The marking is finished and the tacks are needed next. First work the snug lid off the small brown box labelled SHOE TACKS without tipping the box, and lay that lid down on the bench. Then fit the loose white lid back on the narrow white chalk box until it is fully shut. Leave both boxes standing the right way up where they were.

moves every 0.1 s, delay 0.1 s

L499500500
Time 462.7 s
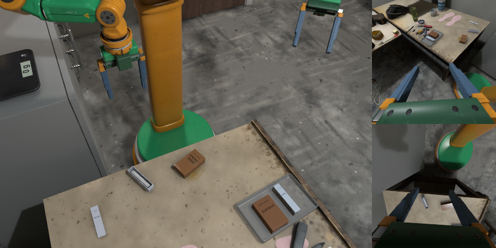C552 R461654395500600501591500541080e412591403 L587643423474563427405499532080e565590498

R498500497500496501500 L494500496500501499500
R496500491499489502496 L485501489501503499496
R496501487498484503500 L473502481503505499500
R496501486498482503500 L463502474504506498497
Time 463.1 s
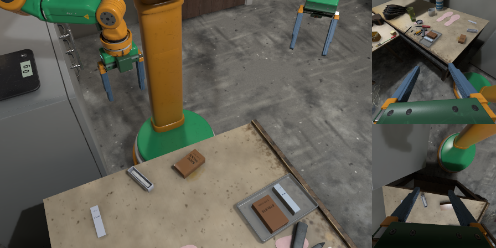C552 R460654393497600500586502551076e412590402 L583644420473565429406499535076e565590498

R495500485498482503500 L457502469504507497500
R495500485498482504495 L455501468504508497497
R496500486498482504500 L454501469503509498500
R496500486498482503500 L454502469503509498500
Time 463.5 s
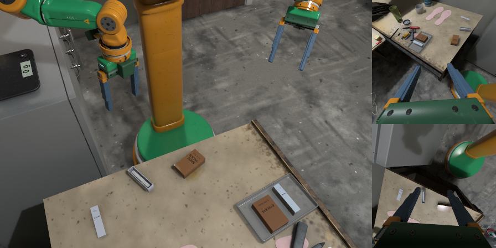C552 R458654387493600497571507570071e413590399 L566645409470570436410501543070e571589494

R495500485498482503500 L455502470504508498500
R495500485498482504496 L455501470504508498495
R496500486498481504500 L455501469503508498500
R496500486498481503500 L455501469503508498497
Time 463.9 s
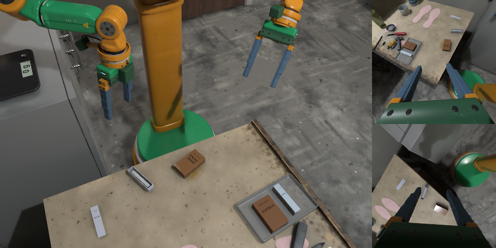C552 R456654379489599491545513588067e414589397 L544646394465576445417502555065e573599479

R496500486498482503500 L454501470504509498500
R496500485498482503496 L454501470504509497497
R496500485498482504500 L455501470503508497500e467514451
R496499486498482504497 L456501471503508498500e460509454
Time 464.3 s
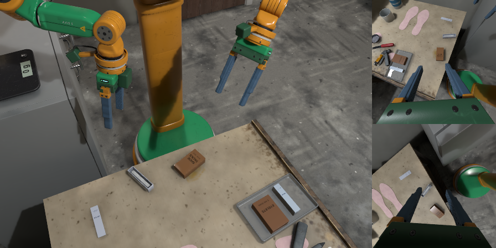C552 R454654372487598486518516597063e414588395 L525647380463581455424502565059e563610457

R497499486498482503500 L456503471504508498500
R497500486498482503500 L456505471503507498500
R497500486498482503500 L464506477502506498500
R497499486497482504496 L475506485501504499500
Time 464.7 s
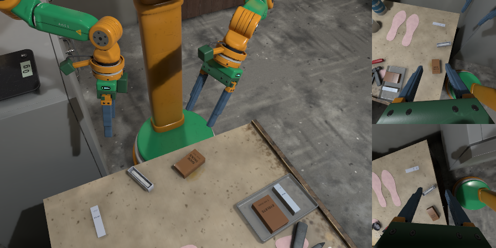C552 R453654366487597480489518598060e414586394 L506650367462585464432500573059e547611437

R497499487497482504500 L487503492500502500500
R498499487498482503500 L495501498
R498499486498482503500
R497499486498482504496
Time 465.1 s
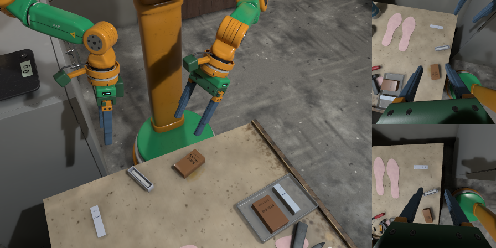C552 R451654359489596474462520590056e413584394 L500651363461586466434500575059e542608431

R497499486498482504500
R498499486498482503497
R498499486498482503500
R498499487498481504500 L501499501
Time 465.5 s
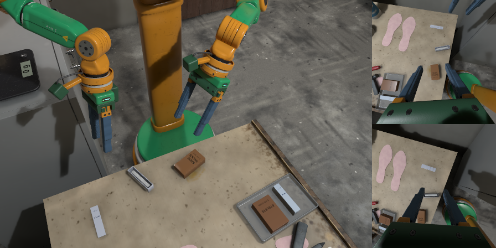C552 R450654352492595470437519575049e413582393 L500651363461586466433500575059e542608431

R497499487497481504500
R497499486497482503496
R498499486498482503500
R498500486498482504500 L500500501
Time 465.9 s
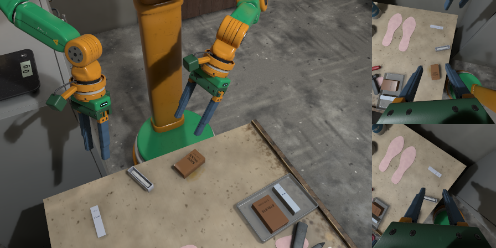C552 R449654346496594465417517554045e412580393 L501651363461586466433500575059e542608431

R498499487498482504500
R498499487498482503496
R498499487498482503500
R497499487498481504497
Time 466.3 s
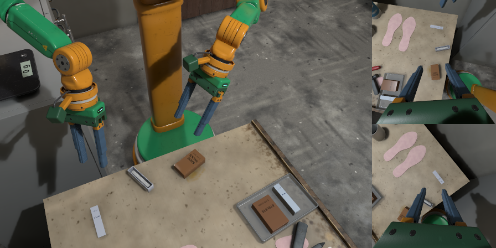C552 R448654339502593463405513529041e412579392 L500651363461586466433500575059e542608431

R498499487498481504500
R498499487497482503500
R498500487498482503500
R498501487498482504500
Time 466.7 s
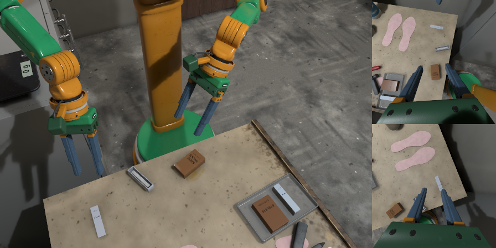C552 R446654333508592462400509500038e412578392 L500651363461586466433500575059e542608431

R498502487498482504500
R498504486498482504497
R497505486498482503497
R497505487498484503500
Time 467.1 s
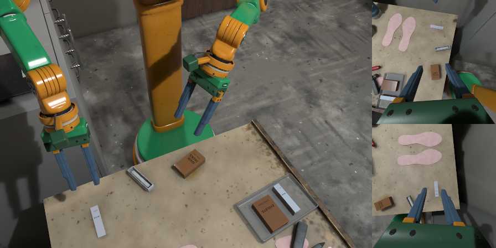C552 R445656326513592463404503473035e415580389 L500651363461586466433500575059e542608431

R499503491498489502500
R500501497
R500500500499499501500
hold
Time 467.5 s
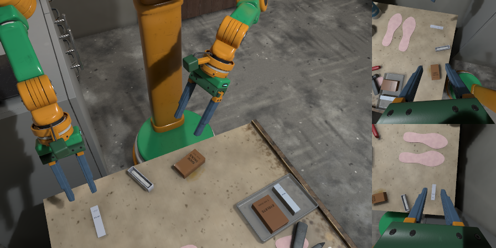C552 R444657322516592464408501460035e418582388 L500651363461586466433500575059e542608431

R501499502
hold
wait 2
L501499502
hold
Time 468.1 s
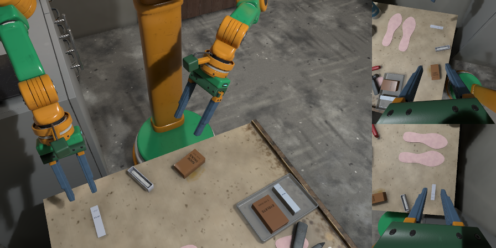C552 R444657322516592463408500460035e418582388 L500651363461586466433500575059e542608431

hold
L500500501
R500501501 L500502501
R500506501e501505498 L500507501e500506499
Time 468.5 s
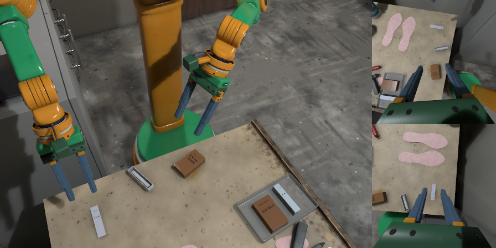C552 R444657322516592463408500460035e418582388 L501651363461586466433500575059e542608431

R501513502e500512498 L500513501e501514499
R501518501e500519499 L501518501e500519499
R500523501e502523499 L501523501e499521500
R500526501e503525499 L500526501e499521500
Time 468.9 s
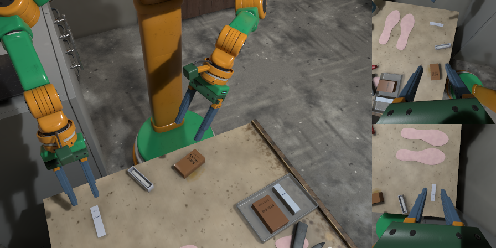C552 R444664322516592463408500460035e418587387 L501658363461586466433500575059e542614431

R500523501e502523499 L500524501e500521500
R501521502e501522500 L501522502e500521500
R501520502e501522500 L501520502e499520500
R501518501e501520500 L500518501e499519499
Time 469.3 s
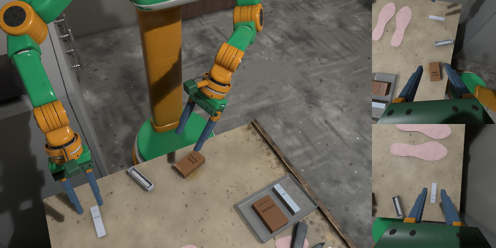C552 R444675323516592463408500460035e418597387 L501669363461586466433500575059e542623432

R500518501e501520499 L500518500e500519498
R500519501e501521500 L500520501e500520499
R500520501e501521500 L500520501e500520499
R501520502e501521499 L501520501e500520499
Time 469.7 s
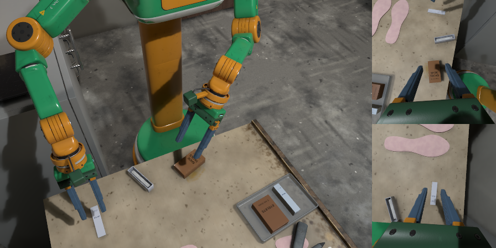C552 R444684322516592463408500460035e418606387 L500678363461586466433500575059e542632431

R501519501e501521500 L501520501e500520499
R500518501e500520500 L500518501e499520499
R500514501e498518500 L500514501e500519498
R501507501e499511500 L500507501e500512498
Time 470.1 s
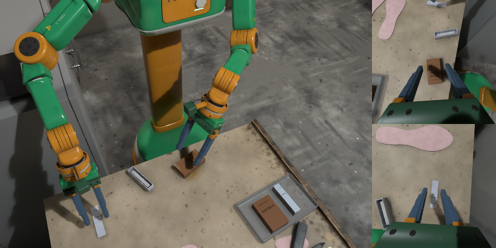C552 R444693322516592463408500460035e418615387 L501686363461586466433500575059e542641431

hold
hold
hold
hold
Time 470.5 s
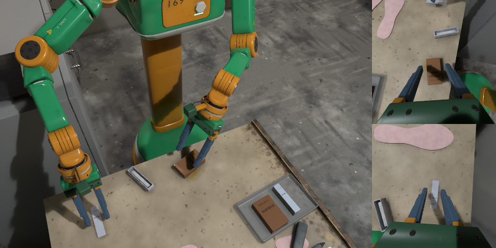C552 R444693322516592463408500460035e418617387 L501687363461586466433500575059e542644431

L502508501500499500495
L503515501
L502514501499499500500
L501509501
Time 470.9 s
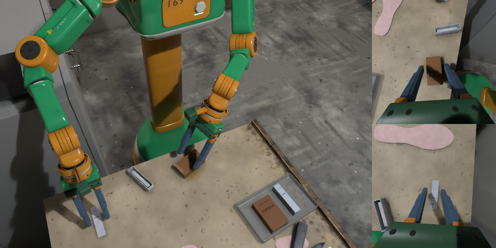C552 R444694322516592463408500460035e418617387 L501691363461586465433500574054e542645432

L501504501
L501501501
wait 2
L500499501
L500498501501500500500
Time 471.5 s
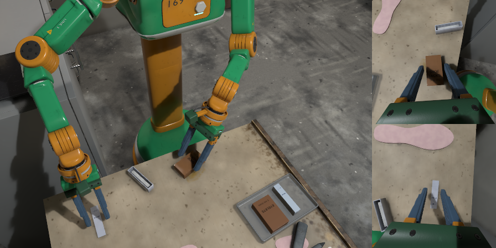C552 R444694322516592463408500460035e418617387 L501693363462585465432500574054e541645433

hold
L500501500
hold
L501500501
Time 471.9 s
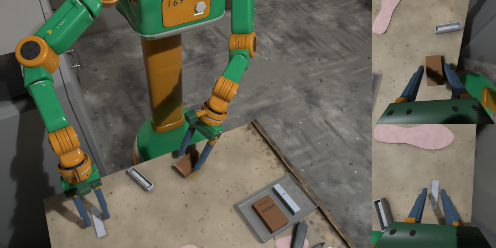C552 R444694322516592463408500460035e418617387 L501693363462586465432500574054e541645432

hold
hold
L500500501500500500460
L500500501500500500460
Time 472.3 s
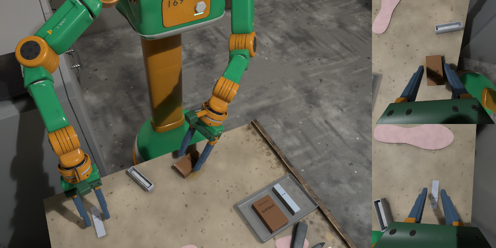C552 R444694322516592463408500460035e418617387 L501693363462586465432500574054e541645432

L500499501499500500460
L500499501499500500490
L500500501500500500490
L501502501498500497490
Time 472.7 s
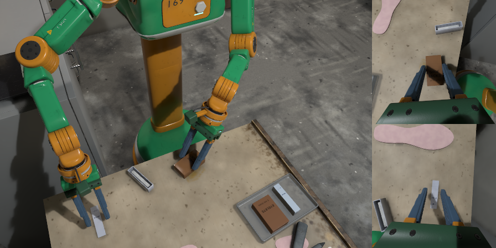C552 R444694322516592463408500460035e418617387 L501693363462586465432500574043e541645432

L501503501495500495500
hold
L501504501
L501503501503500501500
